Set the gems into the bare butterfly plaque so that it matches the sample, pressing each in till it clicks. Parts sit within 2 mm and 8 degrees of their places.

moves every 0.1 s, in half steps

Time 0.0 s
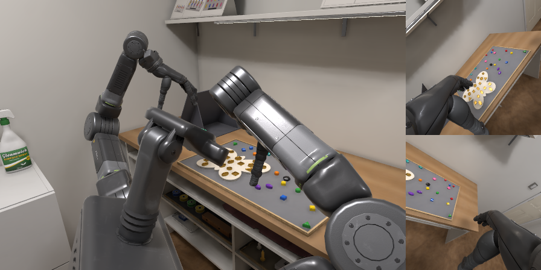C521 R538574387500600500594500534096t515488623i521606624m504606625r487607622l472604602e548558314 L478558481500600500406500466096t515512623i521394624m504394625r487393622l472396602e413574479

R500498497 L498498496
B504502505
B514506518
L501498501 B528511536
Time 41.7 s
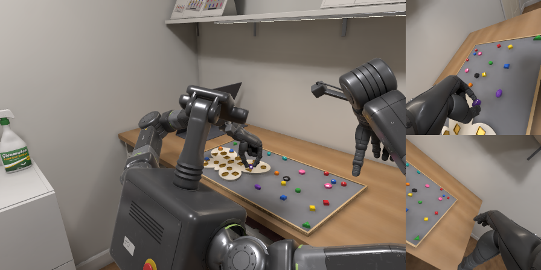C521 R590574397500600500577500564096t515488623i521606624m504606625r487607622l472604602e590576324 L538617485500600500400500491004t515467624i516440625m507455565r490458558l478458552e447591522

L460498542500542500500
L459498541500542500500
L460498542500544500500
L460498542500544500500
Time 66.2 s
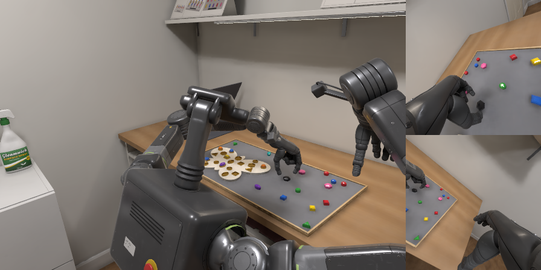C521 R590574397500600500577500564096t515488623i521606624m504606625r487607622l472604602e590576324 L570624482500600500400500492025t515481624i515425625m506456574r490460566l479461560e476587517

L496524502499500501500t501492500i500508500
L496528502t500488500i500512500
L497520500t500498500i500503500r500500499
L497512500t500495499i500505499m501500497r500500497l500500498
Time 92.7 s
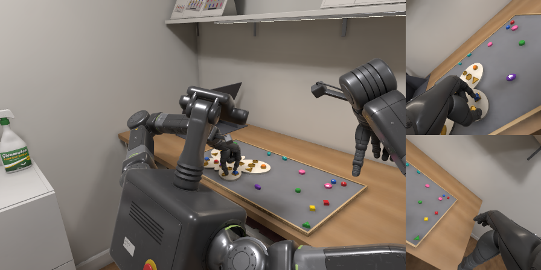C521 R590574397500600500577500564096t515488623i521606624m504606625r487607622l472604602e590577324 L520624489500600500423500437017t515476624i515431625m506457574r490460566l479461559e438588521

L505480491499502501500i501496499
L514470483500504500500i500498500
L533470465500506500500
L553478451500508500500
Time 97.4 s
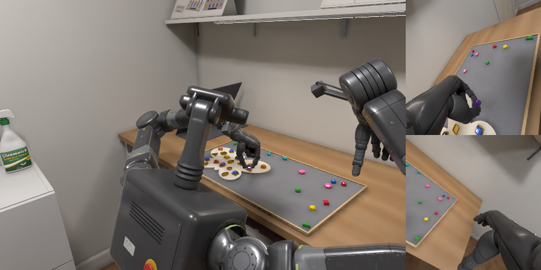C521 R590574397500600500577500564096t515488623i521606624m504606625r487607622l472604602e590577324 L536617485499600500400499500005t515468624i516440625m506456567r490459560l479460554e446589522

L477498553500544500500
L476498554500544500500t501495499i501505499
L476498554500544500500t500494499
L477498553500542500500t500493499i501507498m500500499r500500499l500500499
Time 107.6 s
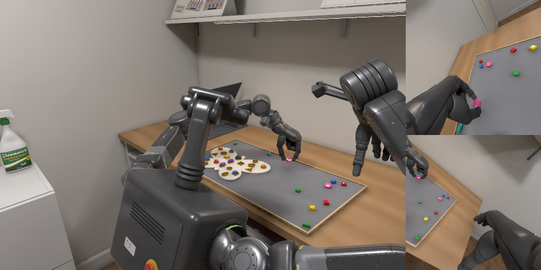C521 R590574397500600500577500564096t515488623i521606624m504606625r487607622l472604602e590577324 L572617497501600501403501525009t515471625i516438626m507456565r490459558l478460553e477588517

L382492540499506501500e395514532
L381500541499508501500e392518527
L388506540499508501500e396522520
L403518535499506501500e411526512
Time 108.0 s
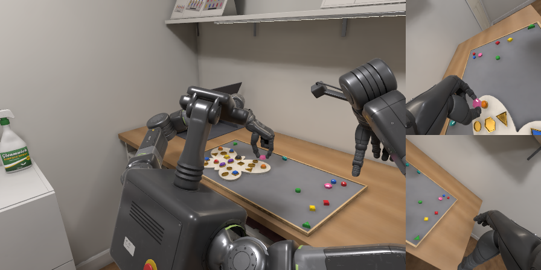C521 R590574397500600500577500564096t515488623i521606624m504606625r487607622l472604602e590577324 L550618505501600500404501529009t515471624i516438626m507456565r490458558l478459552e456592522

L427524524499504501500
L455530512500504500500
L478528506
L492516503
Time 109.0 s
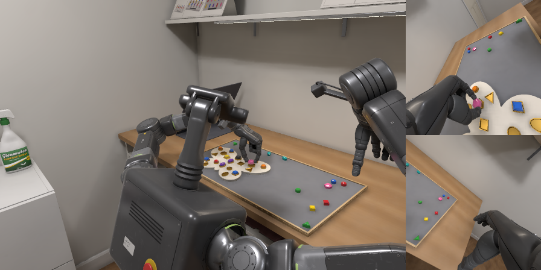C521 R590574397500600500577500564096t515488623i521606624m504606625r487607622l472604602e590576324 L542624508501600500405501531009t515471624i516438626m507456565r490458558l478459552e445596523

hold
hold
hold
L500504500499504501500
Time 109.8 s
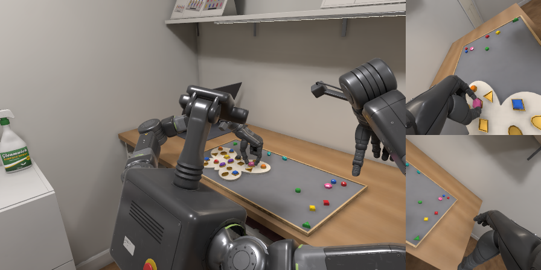C521 R590574397500600500577500564096t515488623i521606624m504606625r487607622l472604602e590576324 L542626508500600500406500535009t515471624i516438626m507456565r490458558l478459552e446597523

L497506500
L497506500
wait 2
L497500500t501495499i500505499r500499500
L497498500t500498500i500502500r500499500
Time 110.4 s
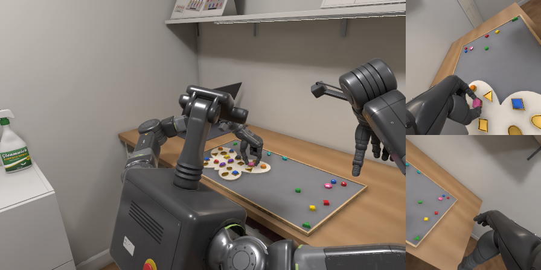C521 R590574397500600500577500564096t515488623i521606624m504606625r487607622l472604602e590576324 L542627508500600500406500535009t515471624i516437626m507456565r490458558l478459552e446597523

L499496499t500501500i500499500r500501500
L499494499t500501500i500499500r500501500
L497486500t500502500i500498500
L494480500t500502500i500498500
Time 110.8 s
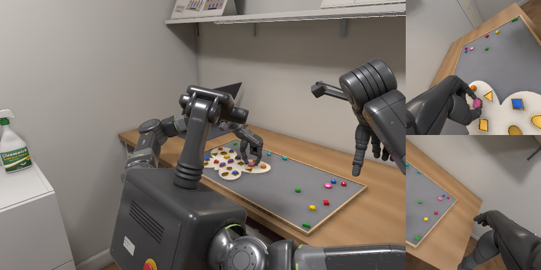C521 R590574397500600500577500564096t515488623i521606624m504606625r487607622l472604602e590576324 L542626508499600500406499535012t515472624i515435626m507456565r490459558l478459552e446597523

L482478505t500506500i500494500m500500502r500500501l500501501
L469482509t500504500r500502503l501502503
L466488509m500500506r500501506l501502503
L473496508m499500506l501501505
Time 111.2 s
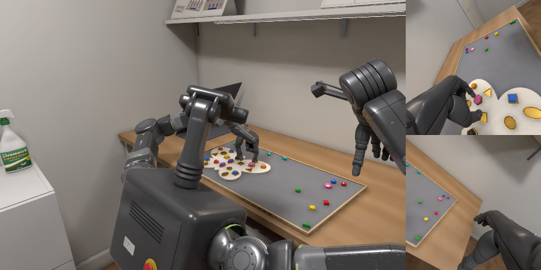C521 R590574397500600500577500564096t515488623i521606624m504606625r487607622l472604602e590576324 L538623510500600500406500535019t515477624i515430626m507456568r490460561l479461554e442597523

L486506503m499500506l500500504
L493512502m500501503r500500502
L499510499m500500502r500500502l500500502
Li499500499
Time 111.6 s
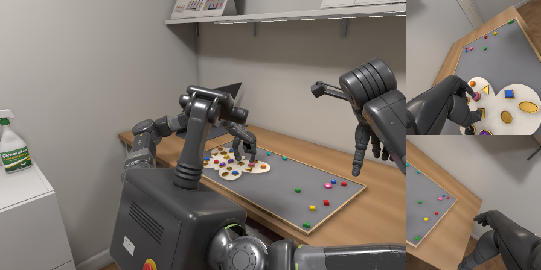C521 R590574397500600500577500564096t515488623i521606624m504606625r487607622l472604602e590576324 L536623510500600500406500535019t515477624i516429626m506457573r490460565l479461558e440598523

hold
hold
hold
L497496500t500502500i500497501
L499486499e506490500
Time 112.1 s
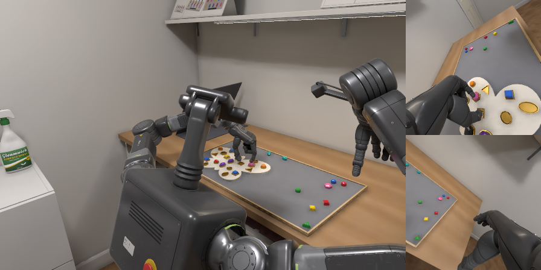C521 R590574397500600500577500564096t515488623i521606624m504606625r487607622l472604602e590576324 L536624510500600500406500535020t515477624i515429625m506456574r490460566l479461559e440598523

L508470494500496500500t500501500e514482500
L521458487500492500500e528476499
L546460472500490500500i500501500e551474499
L571468460500488500500e573468495
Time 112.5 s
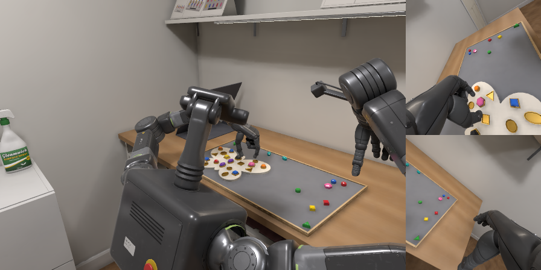C521 R590574397500600500577500564096t515488623i521606624m504606625r487607622l472604602e590577324 L540617508500600500405500531022t515479624i515427626m506456574r490460566l479461559e445594522

L592482450500484500500
L603492444501482499500
L606498441501482499500
L609498441501482499500e605474471
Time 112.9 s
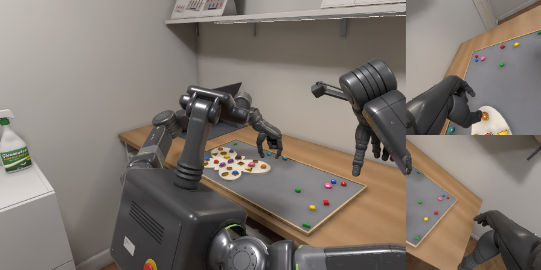C521 R591574397500600500577500564096t515488623i521606624m504606625r487607622l472604602e590576324 L560615498499600500402500520022t515479624i515428626m506456574r490460566l479461559e464588520

L608498442501482499500e605472462
L606496441501482499500e605474454
L606498441501482499500e606484446
L609500441501482499500e605484437
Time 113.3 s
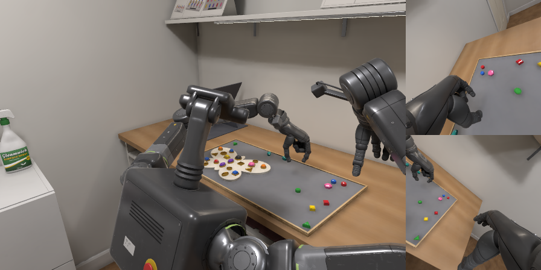C521 R590574397500600500577500564096t515488623i521606624m504606625r487607622l472604602e590576324 L582615486499600500400499508022t515478624i515428626m506456574r490460566l479461559e485583512

L609504441500482497500e604488428
L605506445500482497500
L585518454500484497500
L563532466501486499500
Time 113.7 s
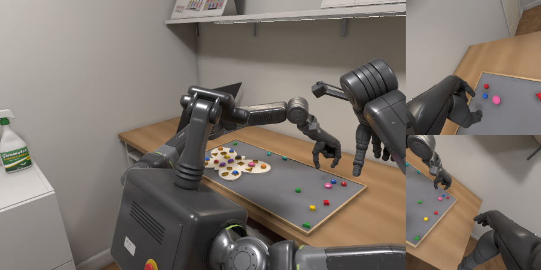C521 R591574396500600500577500564096t515488623i521606624m504606625r487607622l472604602e590576324 L602617476499600500400499497022t515478624i515428626m506456574r490460566l479461559e504582498

L535538481
L517534491499494499500
L504518498
L499504499
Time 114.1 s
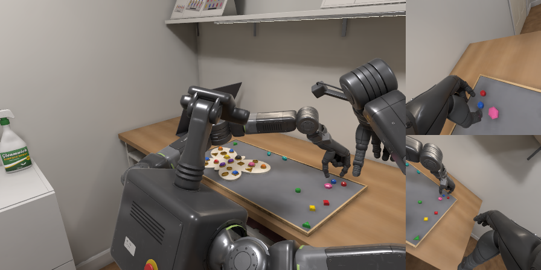C521 R591574397500600500577500564096t515488623i521606624m504606625r487607622l472604602e590576324 L608624473499600499400499492022t515478624i515428626m506456574r490460566l479461559e508585494

L496498499501500499500
hold
L497498500
L499504501t500494500i500507500
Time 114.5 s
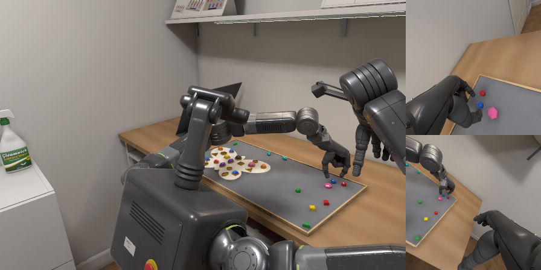C521 R590574397500600500577500564096t515488623i521606624m504606625r487607622l472604602e590576324 L608624473500600500400500492022t515478624i515428626m506456574r490460566l479461559e508585494

L497518500500502500500t500489500i500512500
L496526502t500497499i500504499
L496524502t501494499i501506498m500500498r500500498l500500498
L496514502t500497500i500503500m500500501r500500501l500500501
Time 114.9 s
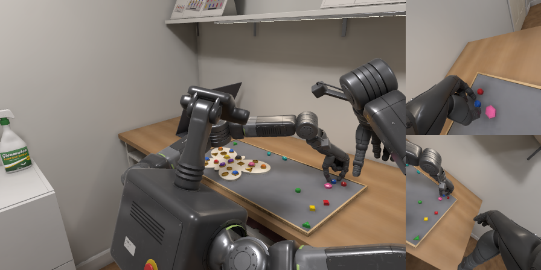C521 R591574397500600500577500564096t515488623i521606624m504606625r487607622l472604602e590576324 L608628473500600500400500493010t515471624i516436625m506456574r490460566l479461559e508587495

L497508500t500498501i500502501m500500501r500500501l500500501
L497504500t500502500i499498500
Lt500498499i500502499m500500499r500500499l500500499
Lt500497499i500503499m500500497r500500497l501500497
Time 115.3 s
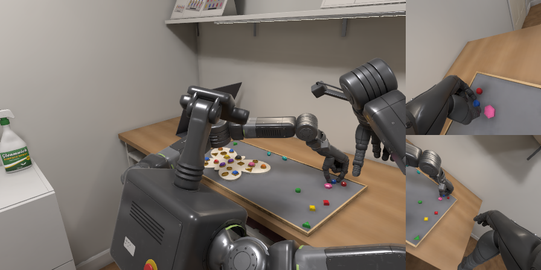C521 R590574396500600500577500564096t515488623i521606624m504606625r487607622l472604602e590576324 L608629473500600500400500493008t515470624i516438625m506456574r490460566l478461560e508588495

Lt500496499
Lm500500497r500500497l501500497
L496500502t501495499i501504499m500500497r500500497e504496496
L496494502i501505499m500500497l500500498
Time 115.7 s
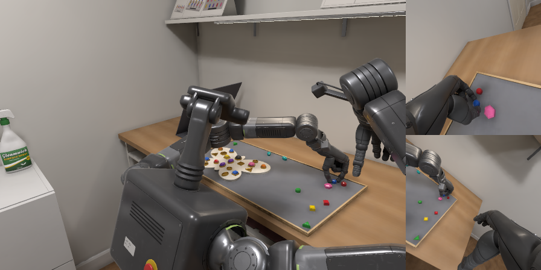C521 R591574397500600500577500564096t515488623i521606624m504606625r487607622l472604602e590576324 L608629473500600500400500493006t515468624i516439625m506456570r491460562l479461556e508587495

L496486502t501495499m500500497r500499497l500499498
L493468502t500495499i500506498m500500497
L490452504500498500500t500494499m500500497l500499498
L472442518m500500497r499499498
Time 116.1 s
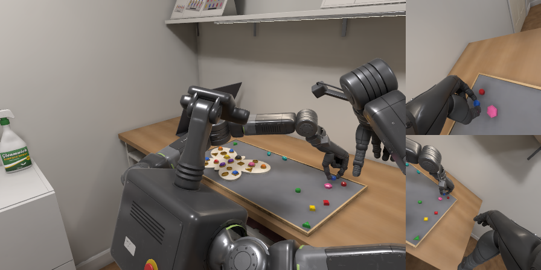C521 R591574397500600500577500564096t515488623i521606624m504606625r487607622l472604602e590576324 L607624473500600500400500492006t515469624i516440625m506456566r491459559l479460554e508585495

L451442534500496500500i501505499l500499499
L425454553e435474551
L408472564500496500500
L401488572
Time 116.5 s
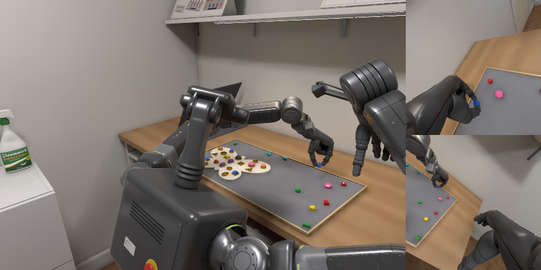C521 R590574397500600500577500564096t515488623i521606624m504606625r487607622l472604602e590576324 L595616482500600500401500490006t515468624i516440625m506456565r490458558l478459553e495580504

L400496570500498500500
L400498570500498500500e404508555
L398498572499496501500e402510548
L398496572499496501500e405512539
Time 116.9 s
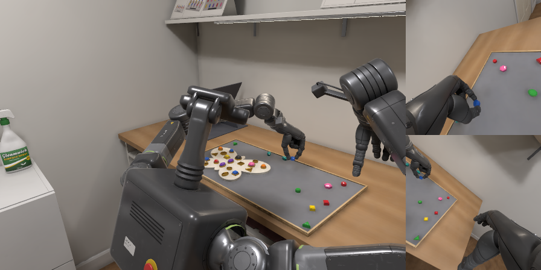C521 R591574397500600500577500564096t515488623i521606624m504606625r487607622l472604602e590577324 L575616496501600500401501488006t515468624i516440625m506456565r490458558l478459553e476581515

L398498572e405518533
L400502573501498501500e403518526
L403508570501496501500
L418520557
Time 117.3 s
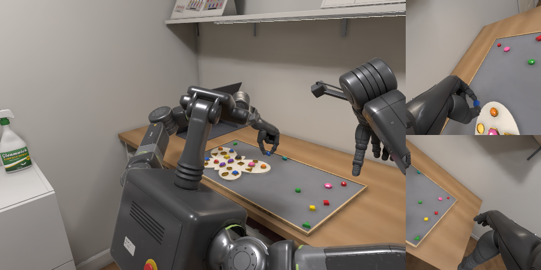C521 R590574397500600500577500564096t515488623i521606624m504606625r487607622l472604602e590576324 L558616509500600501401501486006t515468624i516440625m506456565r490458558l478459553e456585520

L440530542499498501500
L465534525
L483528512
L493516502
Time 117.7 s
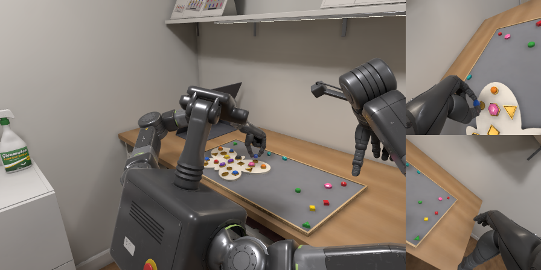C521 R590574397500600500577500564096t515488623i521606624m504606625r487607622l472604602e590577324 L547622516500600500401500485006t515468624i516440625m506456565r490458558l478459553e447590522

hold
hold
hold
L501504499500498500500
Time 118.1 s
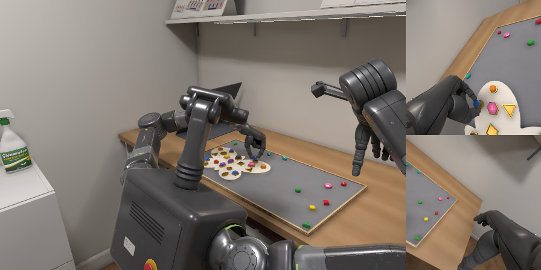C521 R590574397500600500577500564096t515488623i521606624m504606625r487607622l472604602e590576324 L547623516500600500401500485006t515468624i516440625m506456565r490458558l478459553e447591522

L501512499500496500500
L500514497
L499510499
L497508497
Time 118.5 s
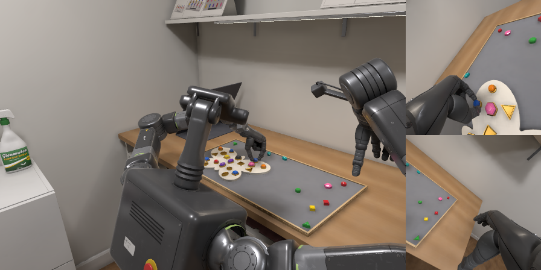C521 R590574397500600500577500564096t515488623i521606624m504606625r487607622l472604602e590576324 L547626516500600500401500483006t515468624i516440625m506456565r490458558l478459553e447591522

L496508499
Lt501493498r500499499
hold
hold
L499500499t501497499i500503499
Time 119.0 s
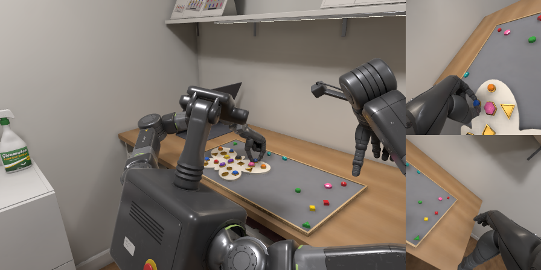C521 R590574397500600500577500564096t515488623i521606624m504606625r487607622l472604602e590576324 L547627516500600500401500483006t515468624i516440625m506456565r490458557l478459552e446592522

L499498499t500500501i500501500r500501500
L499494499t500501500i500499500
L499492499t500501500i500498500
L499486499t500502500i500498500
L496480499t500503500i500497500
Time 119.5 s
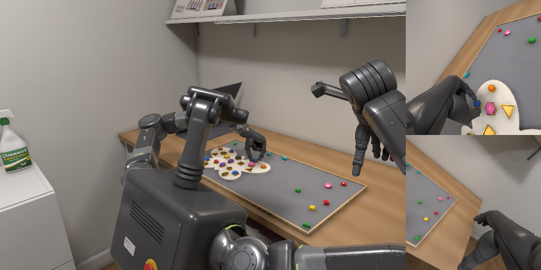C521 R590574397500600500577500564096t515488623i521606624m504606625r487607622l472604602e590577324 L547626516500600500401500483008t515470624i516438625m506456565r490459557l478459553e447592522

L483478498t500504500i499495500m500501503r500500502l500501502
L469480495i499495500m500501505r500502503l500501504e474494498
L467488494m500500504r500501505e472496498
L474498495m500500502r500500504l500500503e477496498
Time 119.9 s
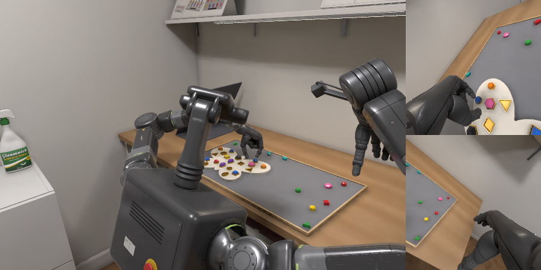C521 R590574397500600500577500564096t515488623i521606624m504606625r487607622l472604602e590576324 L543622515500600500401500483015t515474624i515432625m507457569r490460561l478460556e443590522

L486510498500500500500m500500502r500500504e489506500
L494512500m500500502r500500502l500500502
Lm500500502r500500502
Lm500500502r500500502
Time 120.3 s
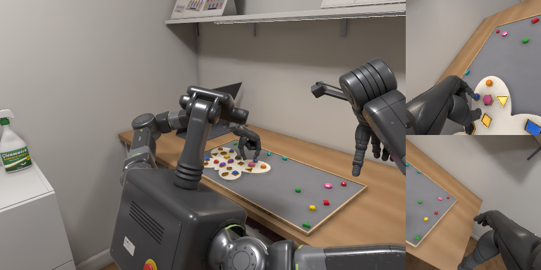C521 R590574397500600500577500564096t515488623i521606624m504606625r487607622l472604602e590576324 L541624515500600500401501483015t515474624i515432625m507457571r490460564l478460558e441591522

Lm500500502l501501501
Lm500500502
Lm500500502
L499500499t501505500i500494501
L499494499
L503482497t500504500i500493501
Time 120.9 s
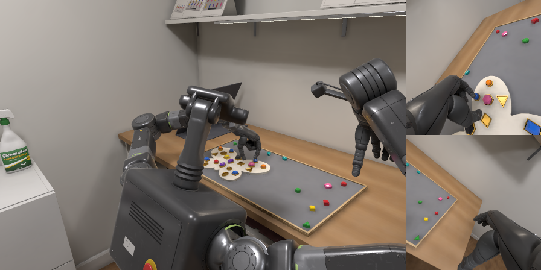C521 R590574397500600500577500564096t515488623i521606624m504606625r487607622l472604602e590577324 L541623515500600500401500483019t515477624i515429626m507457574r490460566l479461559e441591522

L510466493i500495500
L524458481500502500500i500500499
L546462466i500502499
L571474452500502500500i500502500e579470492
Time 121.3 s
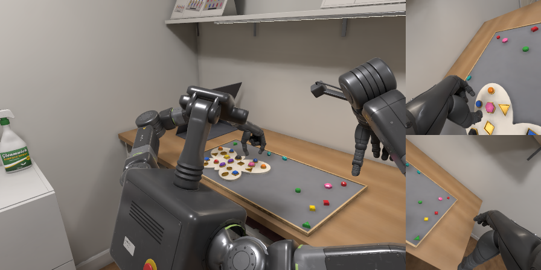C521 R590574397500600500577500564096t515488623i521606624m504606625r487607622l472604602e590576324 L546617512500600500401500484022t515479624i515427625m507457574r490460566l479461559e447588521

L588484443500502500500e596470486
L596492437501504499500e604474480
L599496434501504499500e604480475
L599498434e604486469
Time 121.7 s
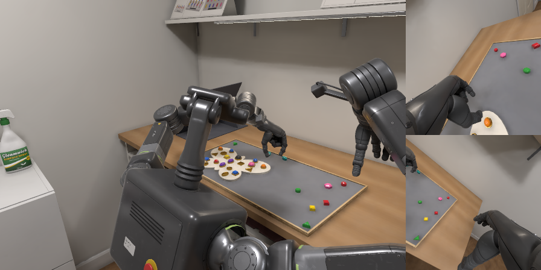C521 R590574397500600500577500564096t515488623i521606624m504606625r487607622l472604602e590577324 L565615500500600500401500486022t515479624i515427626m507457574r490460566l479461559e466582518

L597496435501502499500e604486461
L596498434499504499500e601490455
L596498434
L596500437
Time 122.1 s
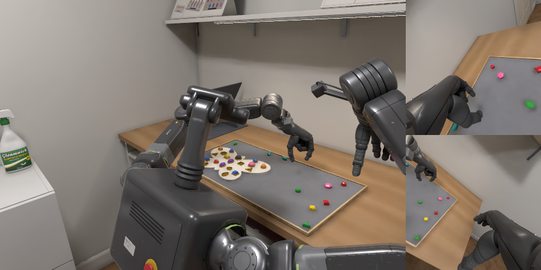C521 R590574397500600500577500564096t515488623i521606624m504606625r487607622l472604602e590576324 L582615489500600500401500488022t515479624i515427626m507457574r490460566l479461559e487580509

L596498437501502499500
L597500435501504499500
L597506435e590508414
L584518444500502497500e579512420
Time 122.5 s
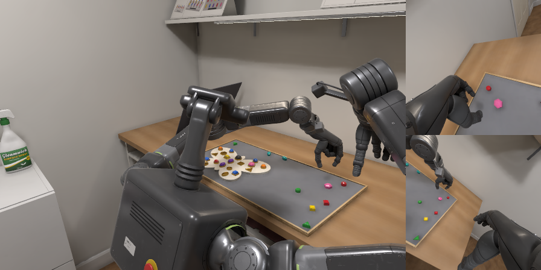C521 R591574396500600500577500564096t515488623i521606624m504606625r487607622l472604602e590576324 L605616475499600500400499490022t515479624i515427626m507457574r490460566l479461559e506581495

L565528457500502497500
L540534475501502499500
L520532488
L504522496
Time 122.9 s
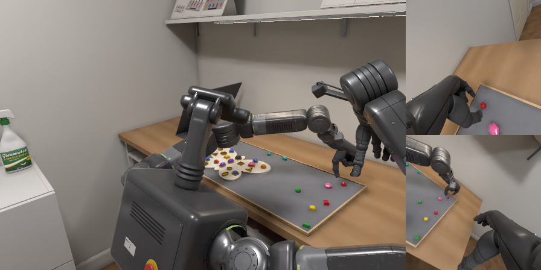C521 R591574397500600500577500564096t515488623i521606624m504606625r487607622l472604602e590576324 L614622469499600500400499491022t515479624i515427626m507457574r490460566l479461559e515584486

L499510499
hold
hold
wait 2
L496498502
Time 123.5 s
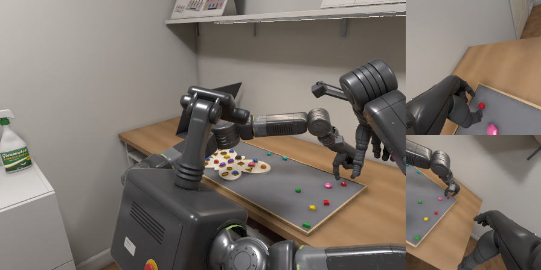C521 R591574397500600500577500564096t515488623i521606624m504606625r487607622l472604602e590576324 L615624469500600500400500491022t515479624i515427626m507457574r490460566l479461559e515585486

hold
hold
hold
L493510499499502499500t500494500i500506500
L491524497t500489500i500512500
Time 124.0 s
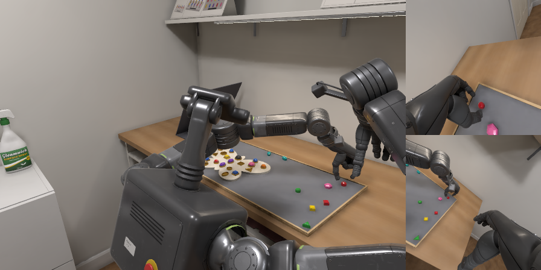C521 R591574396500600500577500564096t515488623i521606624m504606625r487607622l472604602e590576324 L615624469500600500400500492020t515478624i515429626m507457574r490460566l479461559e514586487

L491528497t500491500i500509500
L496520499t500495499i500505499m500499499r500500499l500500499
L499510499t500499500i500503500m499499500r500500499l500500501
L497506500t500501500i500501500r500499500
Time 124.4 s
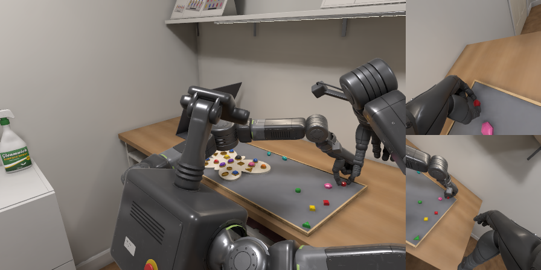C521 R591574397500600500577500564096t515488623i521606624m504606625r487607622l472604602e590576324 L614629468500600500400500492007t515469624i515438625m506456573r490460566l479461559e514588488

L497502500t501497499i501505499m500500499r500500499l500500499
Lm500500497r500500497l500500497
Lt500495499i501506498
Lm500500497r500500497l501500497
